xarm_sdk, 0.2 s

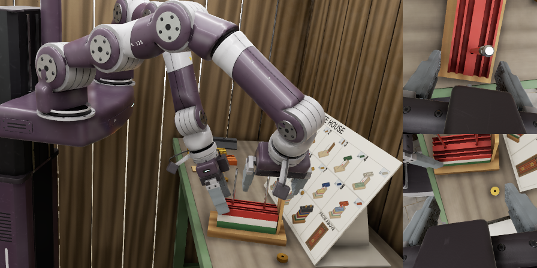R 543 -286 201, -6 58 -81, 99 11 0, 94. L 451 -142 79, 45 0 -89, 0 -100 0, 78. Base. Camera 440 -1078 555, -6 95 -31, 99 10 9
right.set_servo_cartesian([542.9, -285.7, 201.5, 179.7, -35.6, 96.5])
right.set_gripper_position(850)
left.set_servo_cartesian([450.5, -141.9, 79.0, -179.7, -26.7, -0.3])
left.set_gripper_position(710)
base.move(0.0, 0.0, 0.0)

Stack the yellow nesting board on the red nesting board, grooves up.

right.set_servo_cartesian([542.9, -285.7, 201.5, 179.7, -35.5, 96.5])
left.set_servo_cartesian([431.3, -136.9, 123.9, -179.7, -26.8, -0.3])
base.move(-0.1, 0.1, 0.0)
